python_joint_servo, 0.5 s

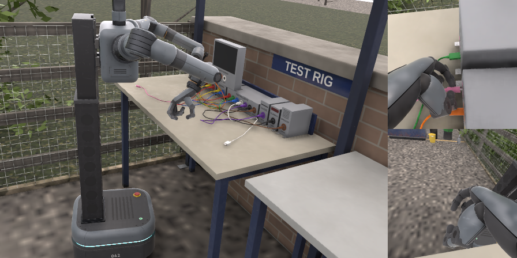R joints 84 110 -104 120 -86 102 45, 278 -436 991, 4 -47 -88, -97 19 -15, 18, tips 17 23 108, 26 71 109, 6 44 75, -13 40 67. L joints 63 77 -82 81 -107 69 -18, 587 424 876, 53 -10 -84, 54 -72 43, 0, tips 15 -35 107, 25 -55 109, 6 -45 64, -14 -43 56. Torso joints 676. Base. Camera -25 -1766 1568, 24 88 -41, 97 -23 7
right.servo_j([1.461, 1.923, -1.820, 2.095, -1.495, 1.783, 0.778])
right.gripper.move(0.018)
right.move_thumb(0.017, 0.023, 0.108)
right.move_index(0.026, 0.071, 0.109)
right.move_middle(0.006, 0.044, 0.075)
right.move_ring(-0.013, 0.040, 0.067)
left.servo_j([1.098, 1.341, -1.425, 1.407, -1.865, 1.209, -0.311])
left.gripper.move(0.000)
left.move_thumb(0.015, -0.035, 0.107)
left.move_index(0.025, -0.055, 0.109)
left.move_middle(0.006, -0.045, 0.064)
left.move_ring(-0.014, -0.043, 0.056)
torso.move(0.676)
base.move(0.000, 0.000, 0.000)

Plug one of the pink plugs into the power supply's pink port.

right.servo_j([1.461, 1.918, -1.820, 2.091, -1.494, 1.783, 0.779])
right.move_thumb(0.017, 0.022, 0.108)
left.servo_j([1.100, 1.343, -1.419, 1.402, -1.874, 1.194, -0.306])
left.move_thumb(0.019, -0.047, 0.102)
left.move_index(0.024, -0.042, 0.102)
base.move(0.000, 0.000, -0.001)
